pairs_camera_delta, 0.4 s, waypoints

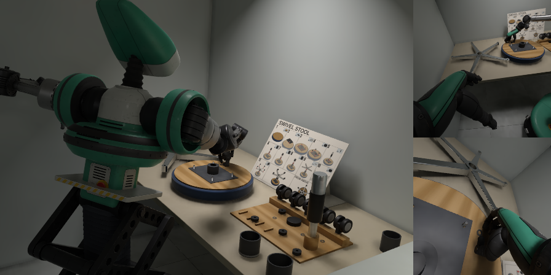R 77 130 2015, -7 95 29, -33 -30 90, 10, tips 17 30 106, 18 65 106, 6 44 70, -10 40 62, -21 39 56. L -578 -56 1913, 29 95 -7, -71 16 -68, 96, tips 15 12 123, 21 -106 124, 4 -106 125, -12 -107 122, -28 -104 102. Base. Camera 761, 5 -96 -29

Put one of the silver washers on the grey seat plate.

R: position x=+0 y=-11 z=-4 grip=+3 thumb thumb_x=+0 thumb_y=-3 thumb_z=+1 index index_x=-1 index_y=+2 index_z=+1 middle middle_x=+0 middle_y=+0 middle_z=+4 ring ring_x=+0 ring_y=+0 ring_z=+4 little little_x=+0 little_y=+0 little_z=+4 | base forward=+0 left=+0 turn_left=+0.0
